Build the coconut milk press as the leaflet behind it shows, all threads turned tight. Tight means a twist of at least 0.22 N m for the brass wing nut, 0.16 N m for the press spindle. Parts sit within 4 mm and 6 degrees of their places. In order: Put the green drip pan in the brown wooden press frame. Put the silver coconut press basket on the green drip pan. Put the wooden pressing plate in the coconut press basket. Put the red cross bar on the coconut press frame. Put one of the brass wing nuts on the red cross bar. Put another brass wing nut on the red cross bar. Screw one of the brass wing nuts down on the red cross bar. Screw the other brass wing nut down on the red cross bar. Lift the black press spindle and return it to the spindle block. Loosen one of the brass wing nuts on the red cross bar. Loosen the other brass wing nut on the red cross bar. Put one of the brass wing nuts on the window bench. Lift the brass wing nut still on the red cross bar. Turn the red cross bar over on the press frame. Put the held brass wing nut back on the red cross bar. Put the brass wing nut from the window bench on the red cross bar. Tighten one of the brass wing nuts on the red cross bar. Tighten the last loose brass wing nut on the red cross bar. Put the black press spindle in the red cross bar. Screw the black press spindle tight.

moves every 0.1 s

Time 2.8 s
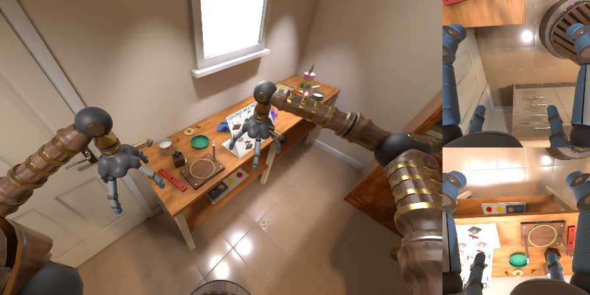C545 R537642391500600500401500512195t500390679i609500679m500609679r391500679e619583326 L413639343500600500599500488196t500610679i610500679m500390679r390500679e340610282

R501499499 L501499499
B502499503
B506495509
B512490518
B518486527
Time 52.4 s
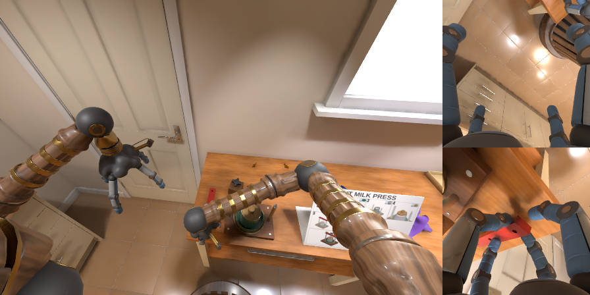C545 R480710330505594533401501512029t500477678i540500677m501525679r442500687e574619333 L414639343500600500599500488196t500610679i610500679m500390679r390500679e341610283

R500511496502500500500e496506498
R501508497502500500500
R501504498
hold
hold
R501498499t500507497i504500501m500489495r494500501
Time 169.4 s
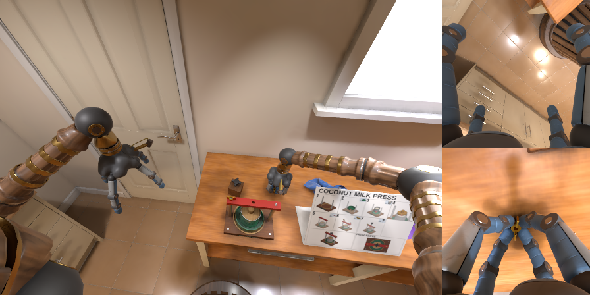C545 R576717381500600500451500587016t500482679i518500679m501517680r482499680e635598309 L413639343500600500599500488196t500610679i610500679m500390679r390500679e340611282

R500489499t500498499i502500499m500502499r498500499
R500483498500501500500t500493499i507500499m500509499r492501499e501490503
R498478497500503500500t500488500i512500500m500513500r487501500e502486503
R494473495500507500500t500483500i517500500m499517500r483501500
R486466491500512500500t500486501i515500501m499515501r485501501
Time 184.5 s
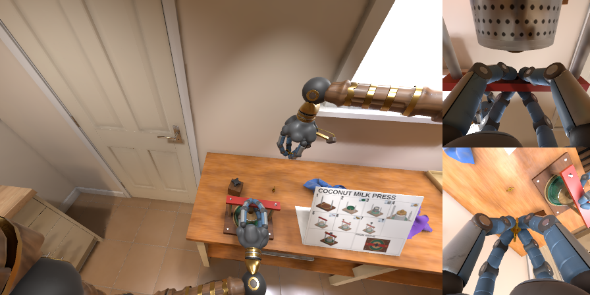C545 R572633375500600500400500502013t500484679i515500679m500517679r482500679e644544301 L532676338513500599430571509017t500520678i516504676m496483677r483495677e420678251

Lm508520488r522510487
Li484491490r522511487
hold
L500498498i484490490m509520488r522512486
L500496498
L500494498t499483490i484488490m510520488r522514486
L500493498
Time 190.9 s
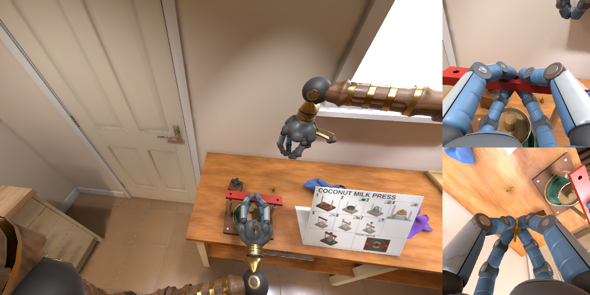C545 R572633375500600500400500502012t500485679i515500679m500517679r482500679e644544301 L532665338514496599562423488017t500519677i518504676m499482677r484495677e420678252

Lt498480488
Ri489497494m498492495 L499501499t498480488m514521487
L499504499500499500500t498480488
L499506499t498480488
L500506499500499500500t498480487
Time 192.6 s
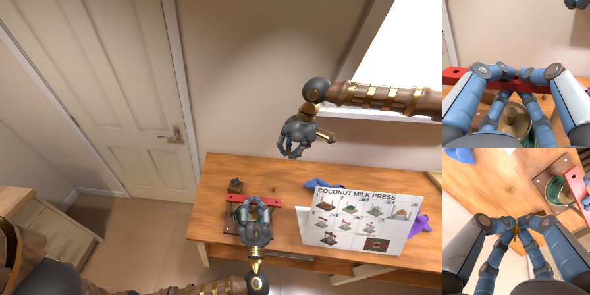C545 R572633375500600500400500502013t500485679i515500679m500517678r482500679e644544301 L533671338512496599562422490017t500518677i518504676m499482677r484494677e422679252

L498504499t498480487
Rm498492496 L498504499t498480487
L499504499t498480487
L499503499t498480487
L499503499t498480487
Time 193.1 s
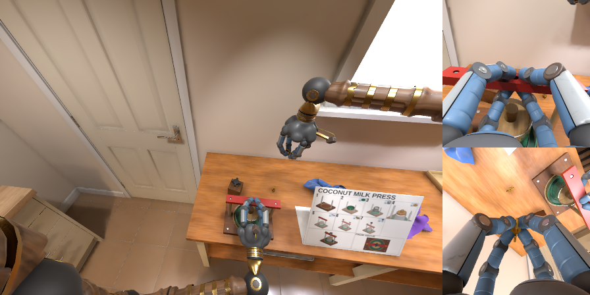C545 R572633375500600500400500502013t500485679i515500679m500517678r482500679e644544301 L533674338511496599562422490017t500518677i518504676m499482677r484494677e421679253

L499504499t498480487
L499504499t498480487
L499504499t498480487
L499504499t498480487
L499502499t498480487m514521486
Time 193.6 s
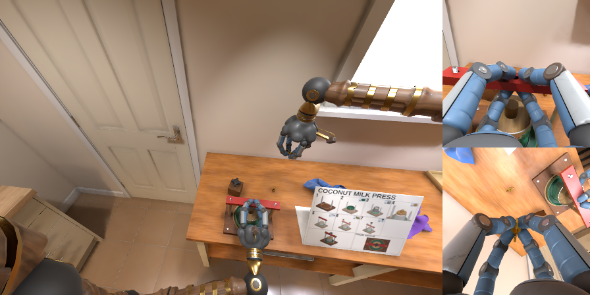C545 R572633375500600500400500502013t500485679i515500679m500517678r482500679e644544301 L533677338511496599562422490017t500518677i518504676m499482677r484495677e421679253

Lt498480487
Lt498480487
Lt498480487
Lt498480487
L499500498t499490494i489494494m504511494r511507494
Lt500499500i499500500m500501500r501500500
L498500497t500501500i501500500m500499500r499500500
L498500496t500501500i502499500m501498500r498501500
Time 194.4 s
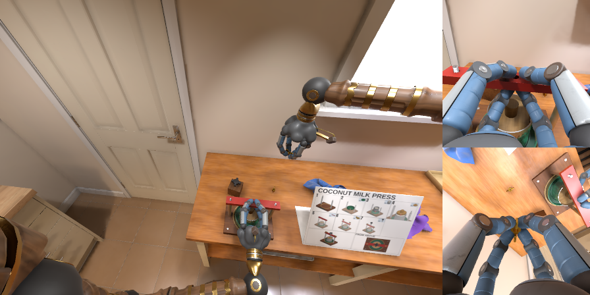C545 R572633375500600500400500502013t500485679i515500679m500517678r482500679e644544301 L532677338512496599562422490020t500521679i519506677m497481678r482493677e421679253

L498500492t500501499i502498499m501498499r498501499
L497500486t500502499i503498500m501497500r498501500
L495499481t500509500i510496501m501490501r488503501
Ri489498494m498493497 L494498479t500517499i519495501m502484501r483504501
L491497478t500515500i517496501m501485501r484504501e493499495
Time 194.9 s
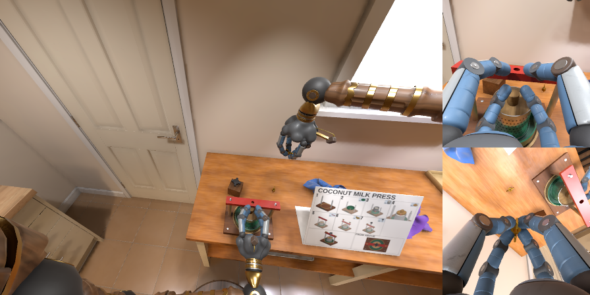C545 R572633375500600500400500502013t500485679i515501679m500517679r482500679e644544301 L530677329512496599562422490045t500534678i532501677m499470678r470497678e419678253

L486495476t500508500i510498501m501490501r490503501e488498494
L475492480t500501501i502499501r495502501
L464492487500499500500
L455492494498498500500
L450493500497496500500
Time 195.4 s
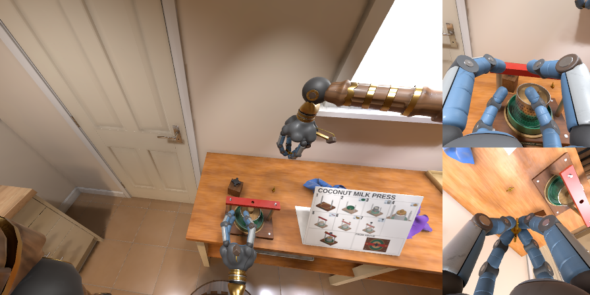C545 R572633375500600500400500502013t500485679i515501679m500517679r482500679e644544301 L513673322510499599562422493055t500538679i538500679m500463679r463500679e403675251

R495500497500502500500 L449495504496495500500e462486500
R489502493500504500500 L449497506495495500500e463485499
R479505488500508499500 L449499507494494500500e464484496
R467508483500513499500 L448501507494494501500e465482494
R458511478500518500500i488497493m498491495r514501492 L447502508494494501500e464479493
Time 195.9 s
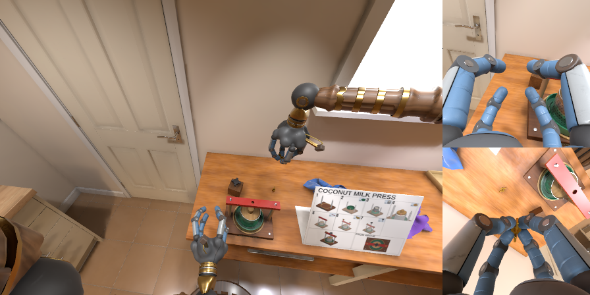C545 R561636369500600500402500518013t500485679i515501679m500517679r482500679e641544305 L484673326501510599563423507055t500537679i537500679m500463679r463500679e381665250

R451513474500522500500t500510495i486497493m498489495r515501492 L447504509494494500500e464477492
R448515473500523500500t500511494i485497492m498488494r516500491 L447505510495495500500e464474491
R448517472500524501500i484497491m498487493r517500490 L447506510496495500500e464472491
R449519473500523501500 L448507511496496500500e466470491
R450521473499521501500 L449507512496497500500e467467492
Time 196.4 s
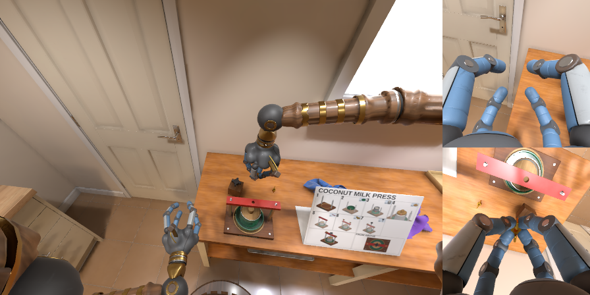C545 R533646355500600500419500559012t500485679i514501679m500517679r482500679e628545319 L455676333493520598562424520055t500537679i537500679m500463679r463500679e361649245

R451524473499520501500 L451507513497497500500e469467493
R453526474500519500500 L455506513e473468495
R459527477500517500500 L463504511e479473496
R467528481500515501500 L475502508500499500500e486481498
R479524487500512501500 L487501504
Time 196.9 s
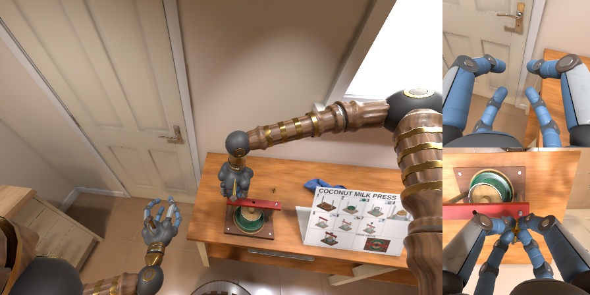C545 R510662343501600499442501582012t500485679i514501679m500517679r482500679e609555333 L435680340491522597561424523055t500537679i537500679m500463679r463500679e348633243

R491518493500507501500
R498511496500504501500
R500504498t500509495i487496492m498490495r514501492 L502499498
Rt500508496i489496494m499492496r512501494
hold
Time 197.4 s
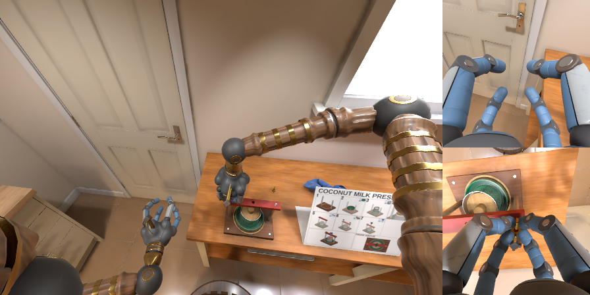C545 R508666343500600499447501585012t500485679i514500679m500517679r482500679e606560335 L434680340491522597561424523055t500537679i537500679m500463679r463500679e347632242

Rr513501493
Ri489497494m498492496
hold
R502499499 L503499499
hold
hold
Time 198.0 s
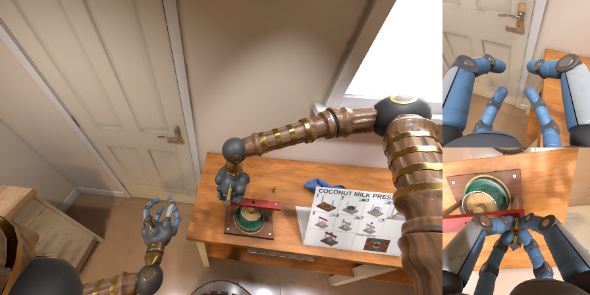C545 R508666343500600499447500585013t500485679i514500679m500517679r482500679e606560335 L435680340491522597561424523055t500537679i537500679m500463679r463500679e347632242

hold
R501500498
R501502498
R502504498
R502504499501500501500
R501504499
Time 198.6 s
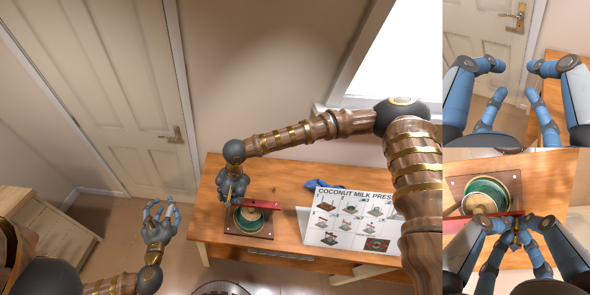C545 R509668342499600500447500585013t500485679i514500679m500517679r482500679e607561335 L435680340491522597561424523055t500537679i537500679m500463679r463500679e347632242

R501504499
R501504499
R501504499
R501503498
hold
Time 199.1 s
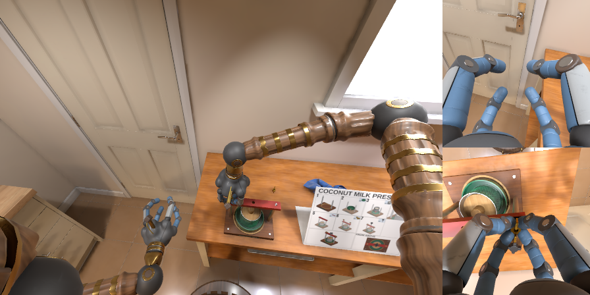C545 R509670343499600500447499585012t500485679i514500679m500517679r482500679e606563335 L435680340491522597561424523055t500537679i537500679m500463679r463500679e347632242

Rt499509495i488497493m498490495r515500492
Rt499510494i486497492m498488494r516500491
Rt499511493i485497491m498487493r518500490
R501500499t500505497i492499496m499493497r509500496
Rt500500501i500500501m500500501r500501500
R501495499t500499500i501500500m500501500r499500500
R501486499t500498500i502500500m500502500r498500500
R504476501500501500500t500498499i502500499m500502499r498500499e503483497
